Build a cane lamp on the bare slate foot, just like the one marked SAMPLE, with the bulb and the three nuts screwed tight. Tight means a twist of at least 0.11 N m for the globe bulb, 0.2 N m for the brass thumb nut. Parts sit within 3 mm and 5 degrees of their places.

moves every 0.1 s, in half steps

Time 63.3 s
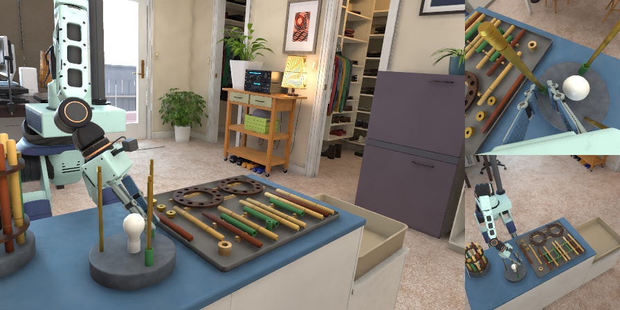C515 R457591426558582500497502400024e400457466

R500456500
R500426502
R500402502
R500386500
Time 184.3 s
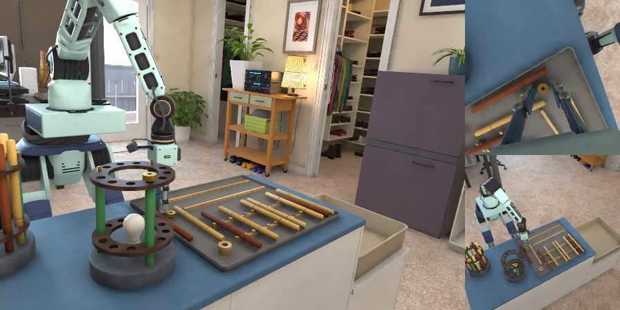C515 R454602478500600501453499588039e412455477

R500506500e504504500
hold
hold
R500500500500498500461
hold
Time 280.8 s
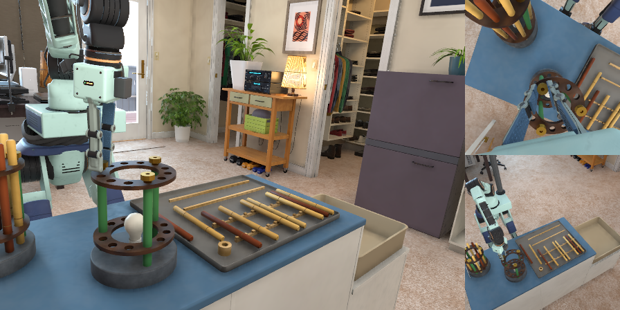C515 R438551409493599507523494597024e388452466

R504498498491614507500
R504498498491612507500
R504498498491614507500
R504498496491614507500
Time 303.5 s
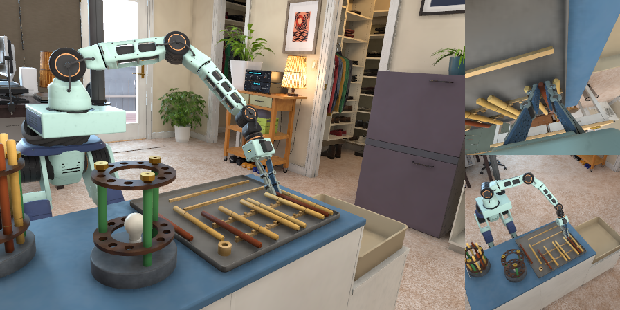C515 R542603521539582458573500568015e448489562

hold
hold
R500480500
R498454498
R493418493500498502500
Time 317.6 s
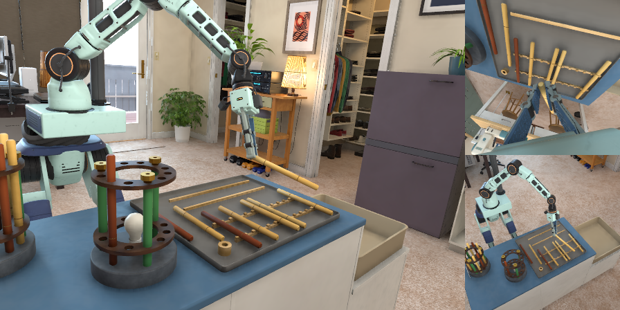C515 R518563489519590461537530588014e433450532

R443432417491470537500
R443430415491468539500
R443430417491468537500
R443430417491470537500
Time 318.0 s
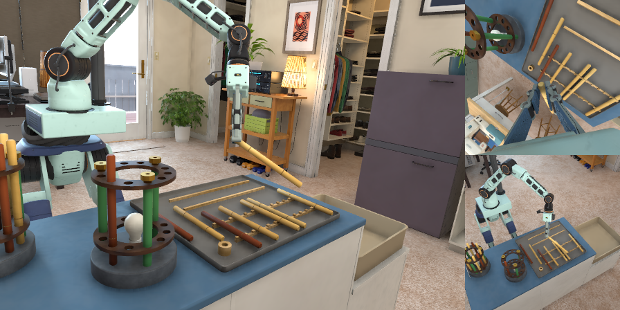C515 R505547471504591458505542591014e427444522

R443432417491470537500
R443432417491468537500
R443430415491468537500
R443430417489468537500
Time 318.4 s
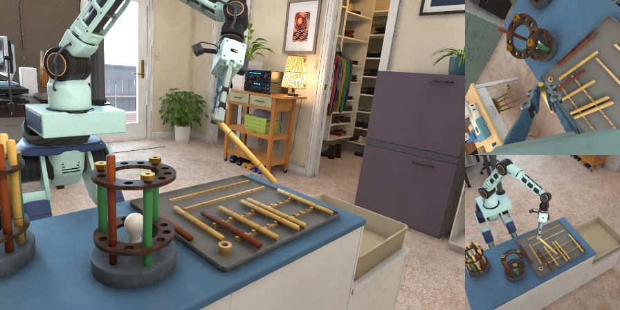C515 R491530450489586451467543584014e422441516

R443430417489468537500
R445430416491468537500
R445430418491470535500
R445432416491470535500
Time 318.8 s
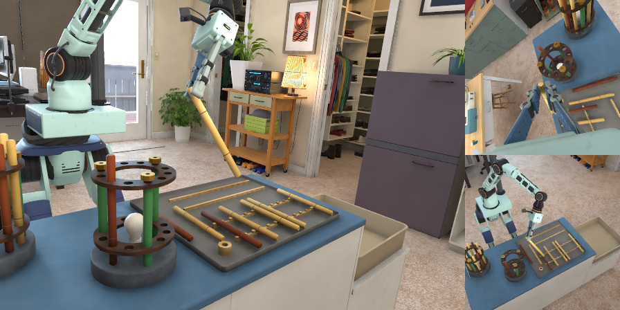C515 R479514431480578441437535569014e418439512

R445430418491468535500
R445430418491468535500
R443430419489468537500
R443430417489468537500
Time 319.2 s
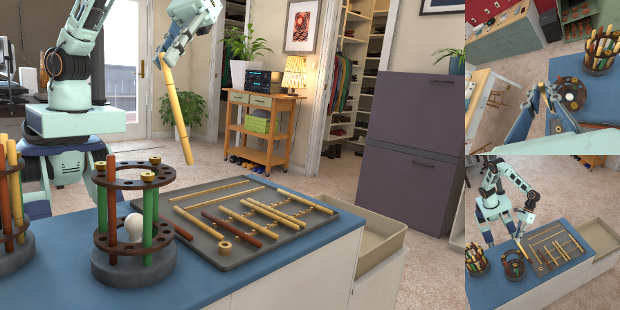C515 R467499413475568431415519549014e412436509

R445438418491468535500
R449474424493470533500
R456514435492476529500
R477538460493486517500
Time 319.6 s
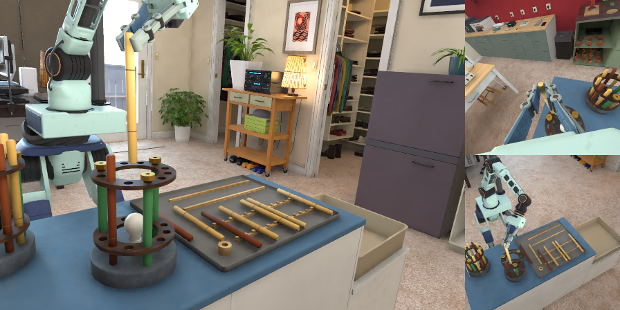C515 R457495398476559423405502531014e407434506

R493540487499494506500
R500526502
hold
hold
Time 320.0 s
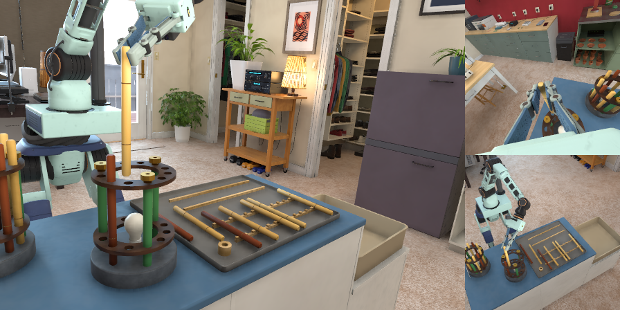C515 R456501397476557422404499529014e408435506

R502500500
hold
hold
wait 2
R500504500
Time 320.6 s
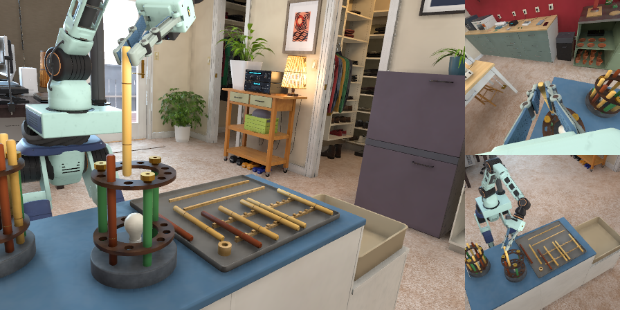C515 R456501396476558422404499529014e408435505

R502510502
R504512502
R504510502
R502510500
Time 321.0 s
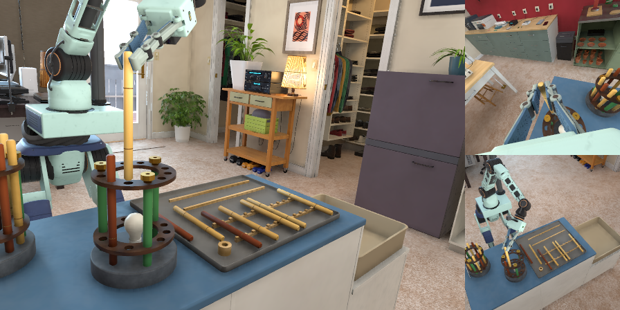C515 R457503397476558422404499529014e409435505

R500510500
R500512500
R500512500
R500512500
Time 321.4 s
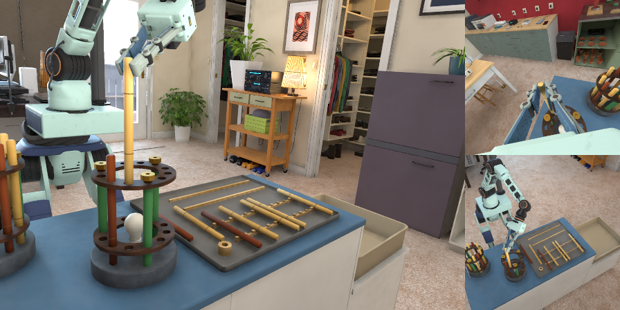C515 R457505397476558422404499529014e410436505

R500508500
R500504500
hold
hold
hold
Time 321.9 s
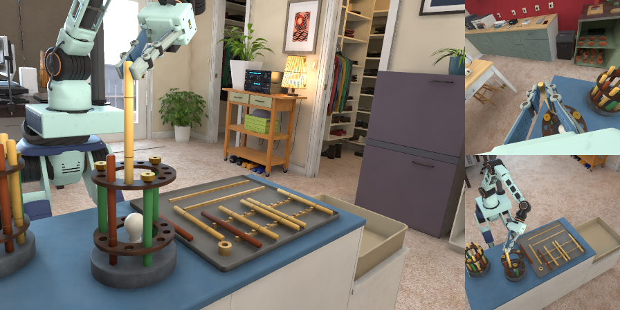C515 R457506397476558422404499529014e410436505

R500510500
R500528500
R500554500
R502576500
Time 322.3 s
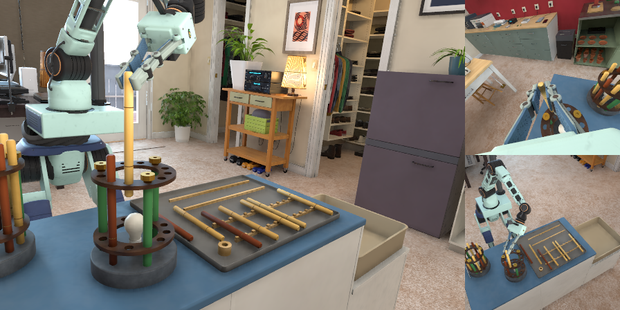C515 R457513397476558422404499529014e412437504

R500588500
R502592500
R502578500
R500564500
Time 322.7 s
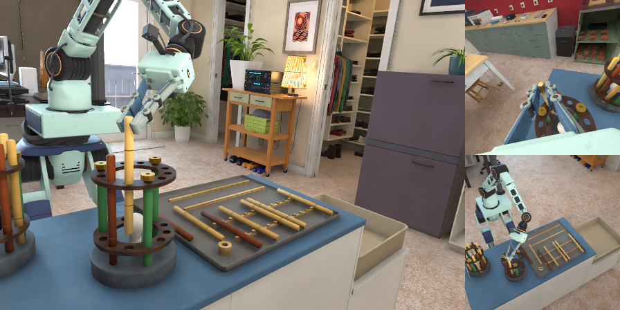C515 R457532397476558422404499529014e419444502

R502546500
R502536500
R502538500
R502548500500498500500
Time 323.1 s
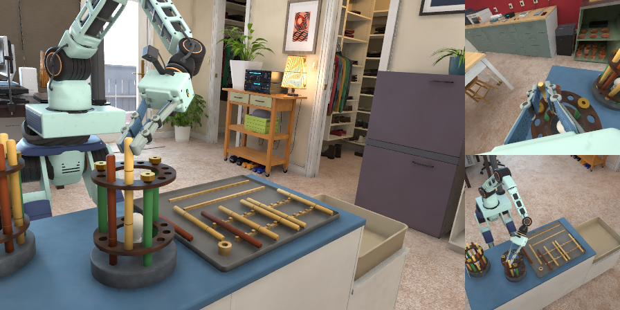C515 R457541397476557422404499529014e423448500

R502544500
R502530500
R502516500
hold
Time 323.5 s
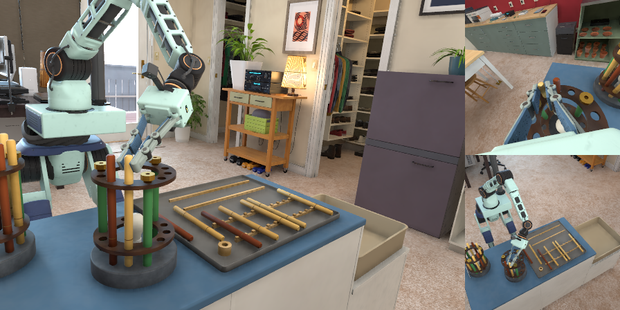C515 R457548397476557421404499528014e426451500

hold
R502500500500500500510
R502500500500500500507
hold
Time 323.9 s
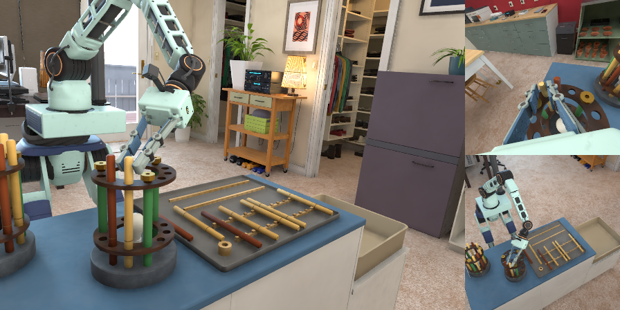C515 R457548397476557421404499528022e426451499

hold
hold
hold
R505488516
R513474537500502498500
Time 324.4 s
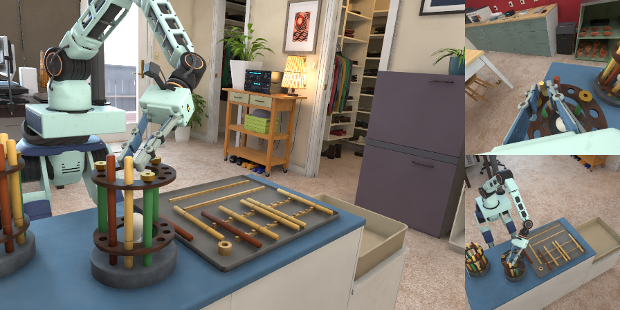C515 R458546399476557421404499529022e425450500

R526464566501504494500
R538462589503510490496
R553478602504520480500
R565500605505528469500
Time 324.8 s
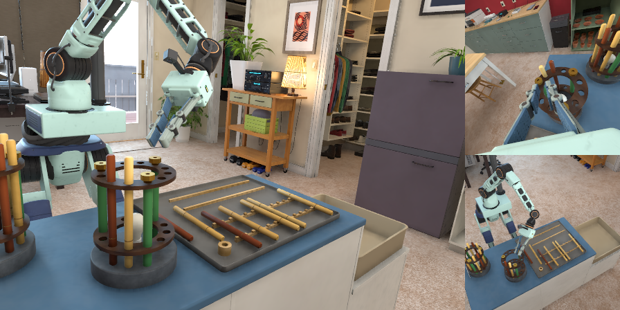C515 R467540419476562425408510539018e424445508

R571522600509536461500
R575534600510540457500
R575538600510540455500
R577538600508540455500
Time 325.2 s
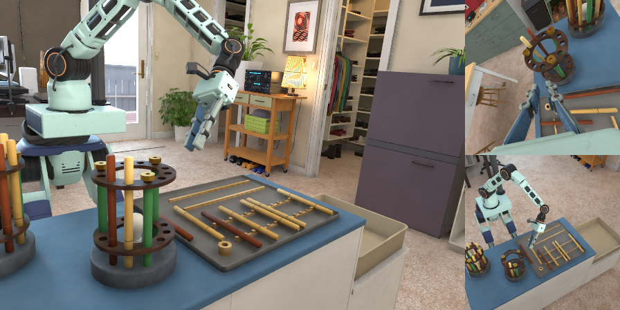C515 R483547441477574437431533564018e429448513

R577536598508542453500
R574538596510540455500
R574536596510538455500
R574536596510538455500
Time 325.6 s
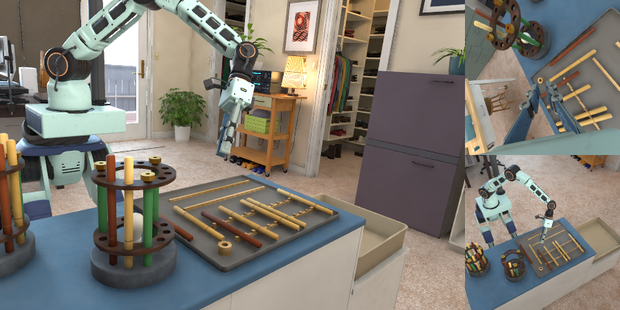C515 R497554460485584447463545581018e434452518

R577536598510540453500
R577536598510540453500
R577536600510540453500
R577534598510540455500
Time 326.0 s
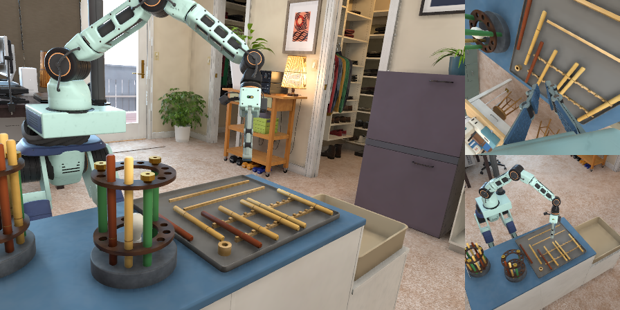C515 R516563485503590457511543590018e438456526

R574534596510540455500
R574534594508540453500
R577534598508540453500
R577534598508538455500
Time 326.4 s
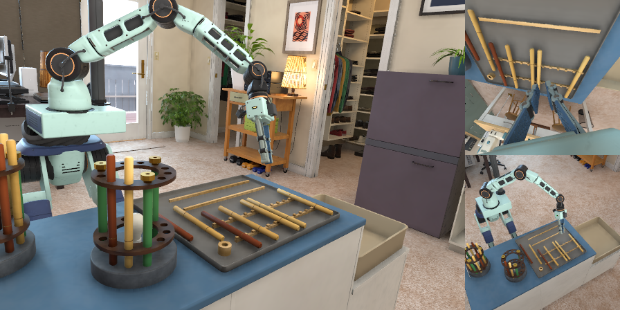C515 R531570504518589459546529584018e442463538

R574538596510538453500
R572544592510538455500
R559564575507530463500
R543582553504522474500
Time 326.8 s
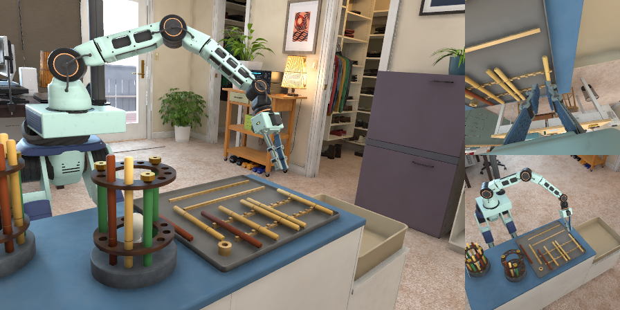C515 R546583525534584457574504567018e446476554

R522576528503512486500
R509554507
R500528498500500498500
hold
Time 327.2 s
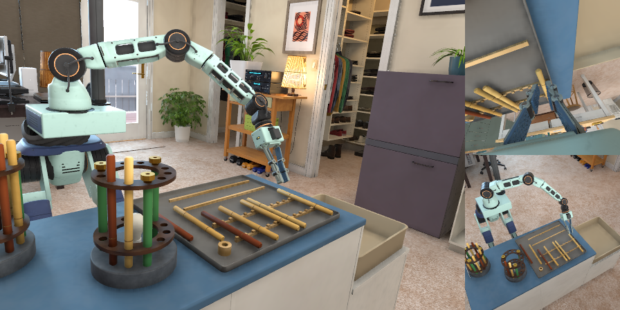C515 R548593527536582456577500564018e449488558

hold
hold
hold
R500512498500500500503
R498526498
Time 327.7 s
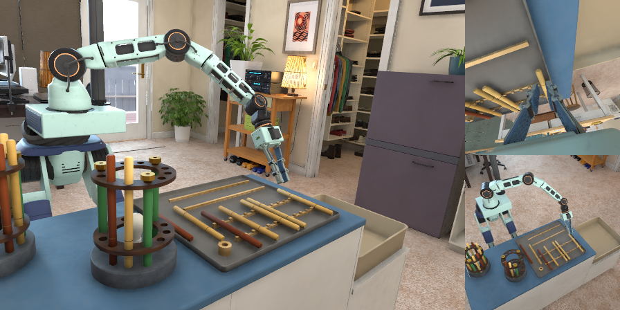C515 R548594527536582456577500564018e449488558

R498530498
R498526500
R500522500
R500522500
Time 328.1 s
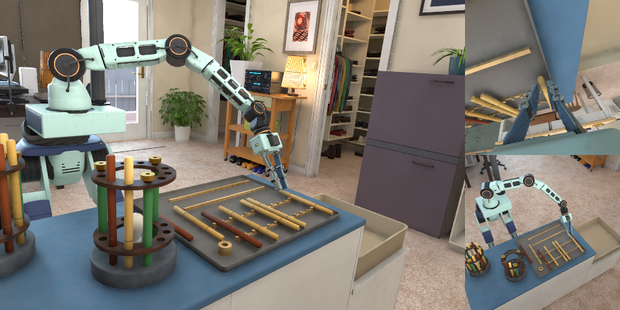C515 R548599526536582456577500564021e450492559

R500520500
R500518500
R500514502
hold
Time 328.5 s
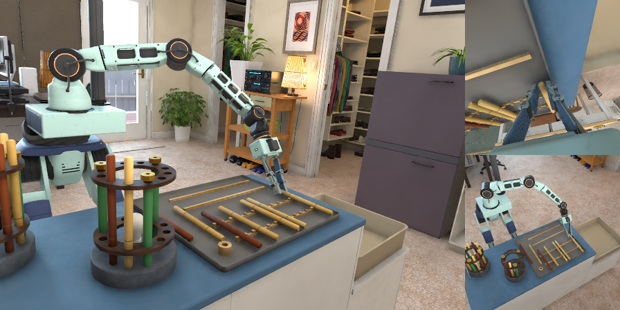C515 R548604526536582456577500564020e450495559

hold
R500500500500500500479
hold
hold
R500500500
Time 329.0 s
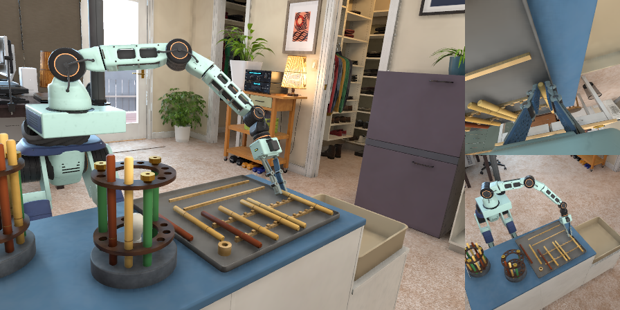C515 R548604526536582456577500564015e450495559

hold
hold
R500478500
R500452500
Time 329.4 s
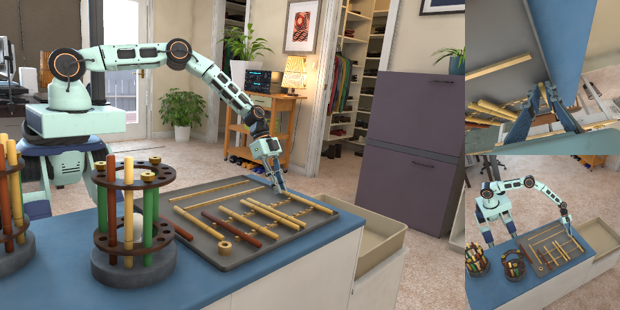C515 R548602526536582456577500564014e450494559

R500416500
R500394500500502500500
R500378500
R498372498
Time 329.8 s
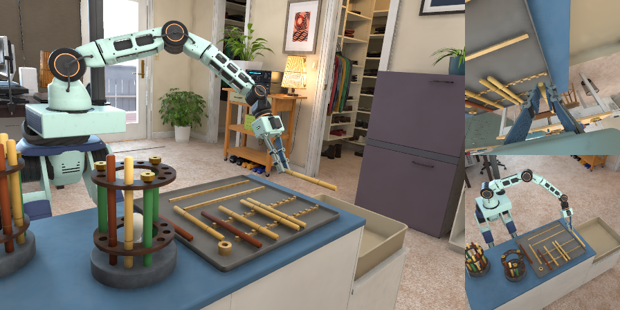C515 R548580527537582456577499564014e446478558

R489374491504504500500
R480376480508510497500
R465386461515516493500
R451402444521522490500
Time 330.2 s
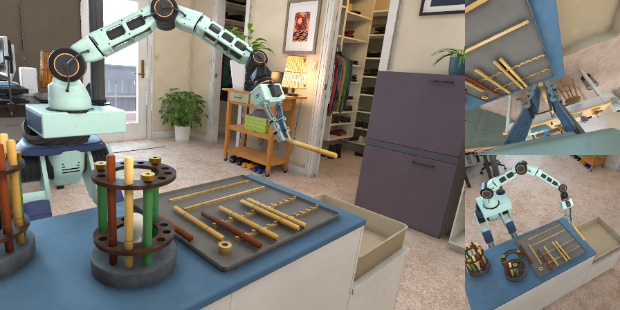C515 R544553522537584459581493558014e437459553

R438418427527528488500
R429436420531532485500
R424450414533534485500
R420454410535536485500
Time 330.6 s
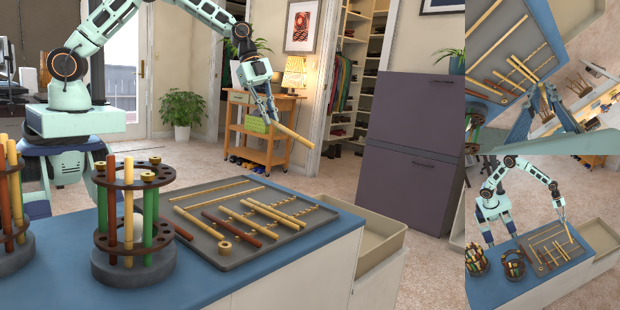C515 R529538505538588470590473534014e423441540

R420456410535536485500
R420456412535536485500
R420456410535536483500
R420456410535534483500
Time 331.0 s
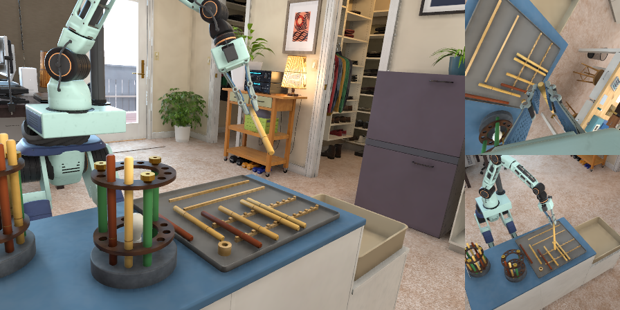C515 R514529488542589482591458504014e406429526

R422456412535534485500
R422456412535536485500
R422456412535536483500
R420454410535534483500
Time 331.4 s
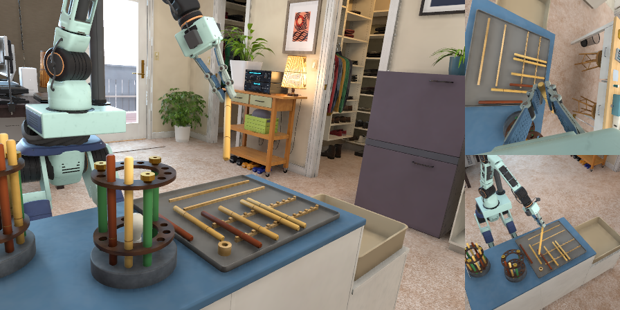C515 R494518465551586494579450463014e392425518

R420454410535534483500
R422456412535536483500
R422456410533536483500
R420454408535536483500
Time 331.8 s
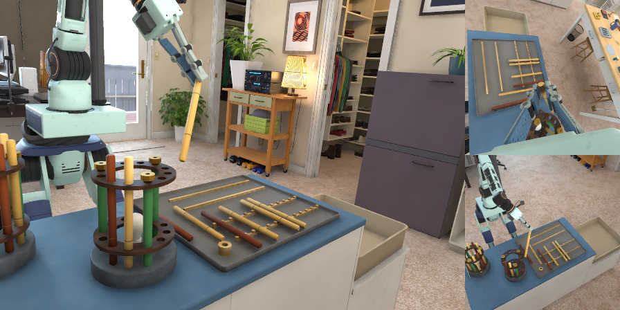C515 R479509448560580500561455435014e385424513

R422456410535534485500
R422456410535534485500
R422456412533536483500
R420454410533536481500
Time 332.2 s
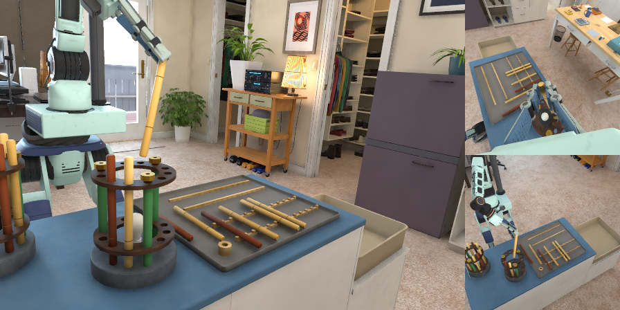C515 R459497425571570503531472409014e383425505

R420456410535536483500
R422464410535536483500
R431496418531532483500
R442532433525526486500
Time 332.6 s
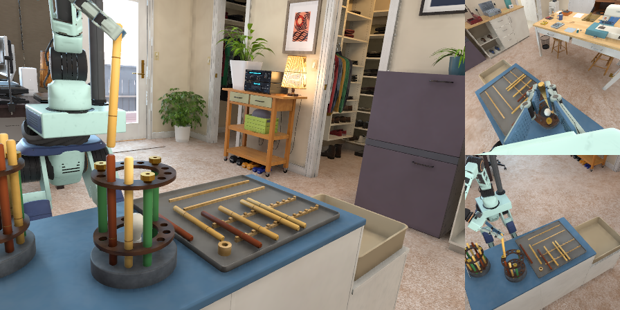C515 R444490408579561500507492401014e382430493

R466552459515516493500
R489548485
R500528500
R502510502
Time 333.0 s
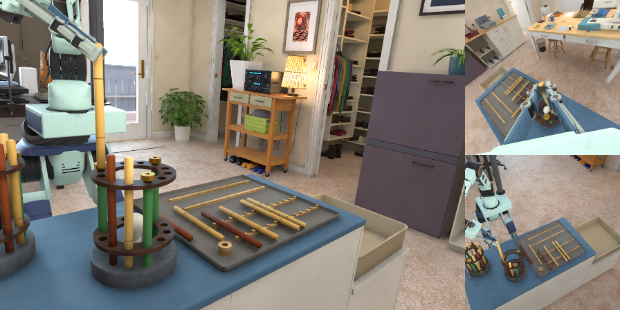C515 R438500401582557498497501400014e381433486

hold
hold
hold
R500502500
R500506500
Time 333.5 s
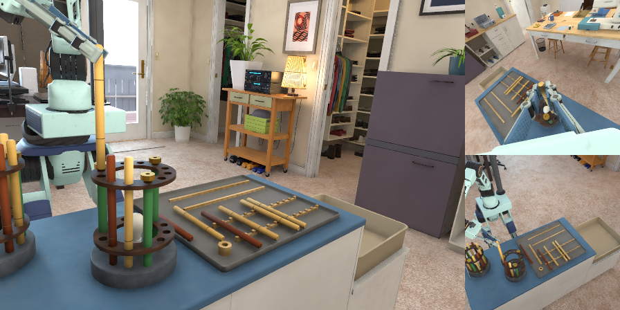C515 R438500401582558498497501400014e382433486

R500510502
R498512502
R498512500
R500512500
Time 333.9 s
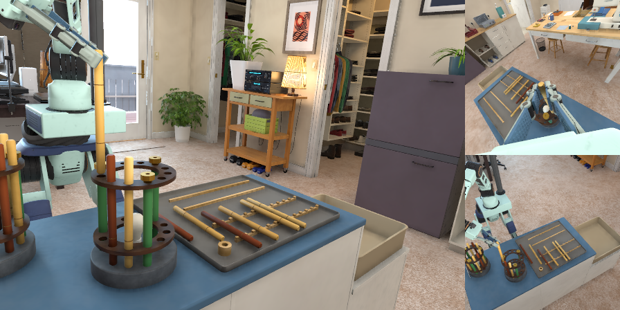C515 R438503401582558498497501400014e382434486

R500512500
R500512500
R500510500
R500508500
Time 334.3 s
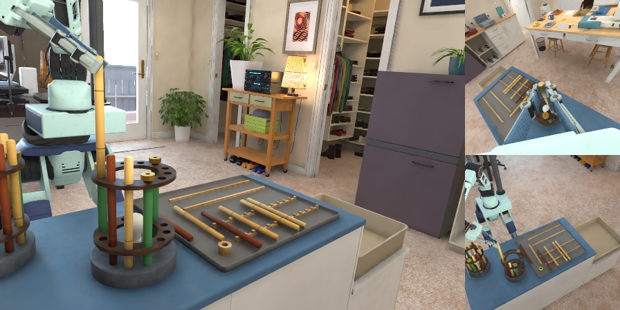C515 R438505401582558498497501400014e382434485

R500506500
R500502500
hold
hold
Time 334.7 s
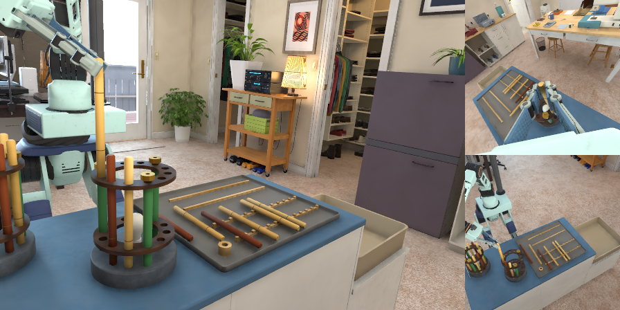C515 R438506401582558498497501400014e382434485

R500506500
R500524500
R502546500
R502568500
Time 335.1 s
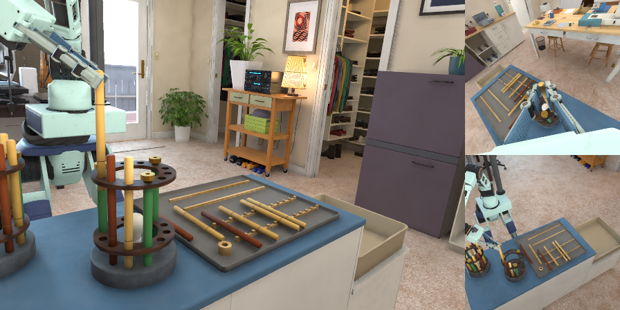C515 R438513401582558498497501400014e382435483

R502586498
R500594498
R500586500
R500568502
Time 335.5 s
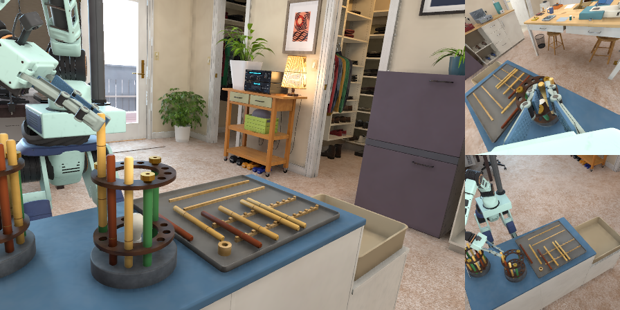C515 R438532401582557498497501400014e384441476

R500550500
R500540500
R500538500
R500542500
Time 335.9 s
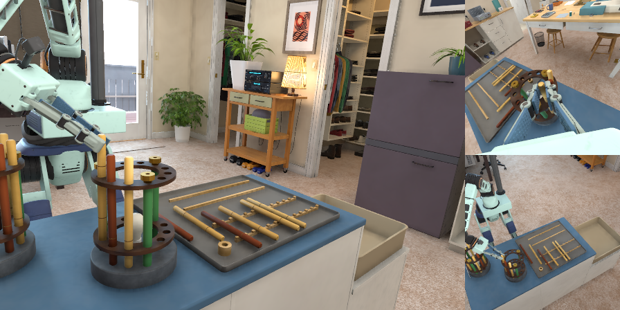C515 R438541401582558498497501400014e385445472

R500544500
R502534500
R502518500
R502508500
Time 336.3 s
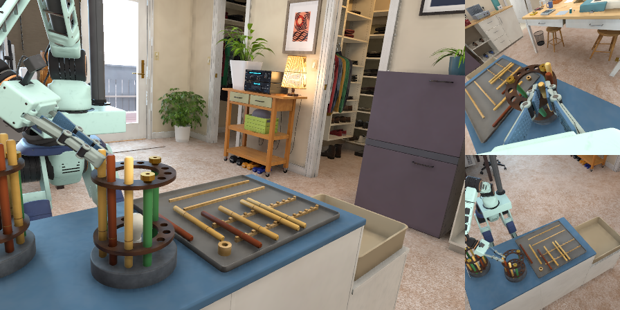C515 R438547401582558498497501400014e385448469

hold
hold
hold
R502500500500500500510
R502500500500500500507
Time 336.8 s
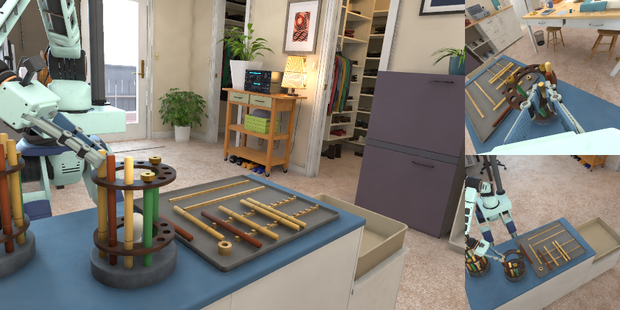C515 R438548401582558498497501400015e385449469

hold
hold
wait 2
R498480500
R500454502498498500497
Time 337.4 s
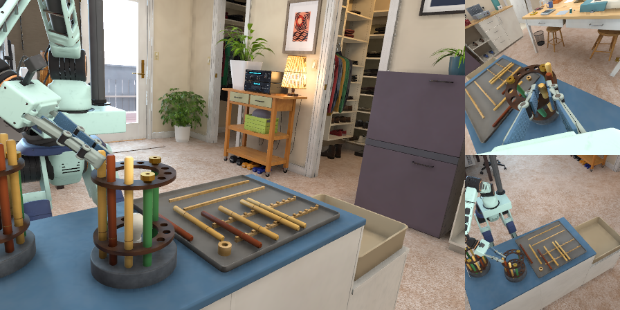C515 R438546401582558498497501400022e385448469

R509426513494492503500
R522414526488486505500
R540448551477474512500
R556496571467462517500
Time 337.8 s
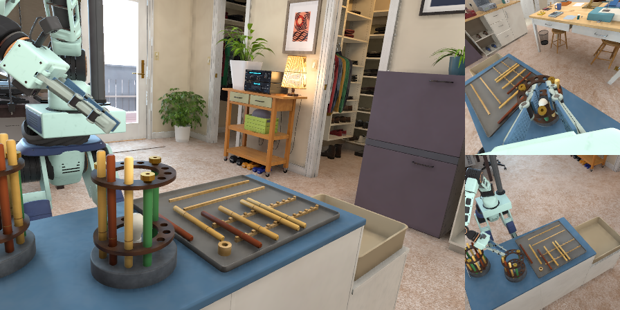C515 R443532408579562501509491401019e386439480

R565528577463456517500
R565540579461454517500
R565542579461456517500
R565542579461456517500
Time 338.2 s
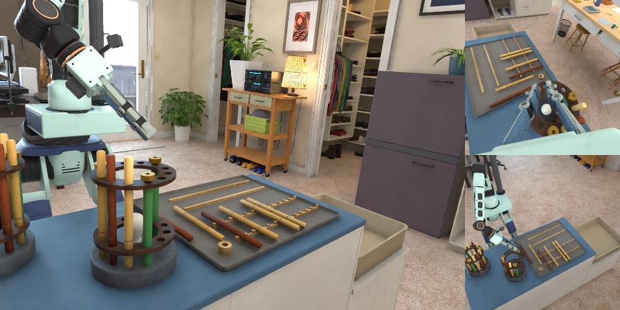C515 R457539425569573507543467416019e391435488

R565544579463454517500
R565544579463456519500
R565542579462456519500
R565540579461456517500e540498543
